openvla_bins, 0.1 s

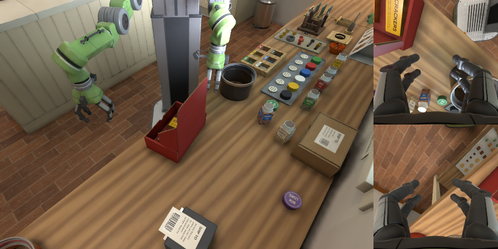R -339 -33 804, 0 64 77, 100 -2 1, 65, tips 18 -40 146, 18 40 146, -18 40 146, -18 -41 147. L 108 -176 904, -5 70 71, 13 -71 70, 66, tips 18 41 147, 18 -41 147, -18 -41 147, -18 41 147. Base. Camera 727, 0 -64 -77

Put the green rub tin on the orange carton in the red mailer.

128 128 128 128 128 128 133 128 128 128 128 128 128 128 128 128 128 128 128 144 136 122 129 125 124 133 128 128 128 128 128 128 128 128 128 128 128 128 128 128 128
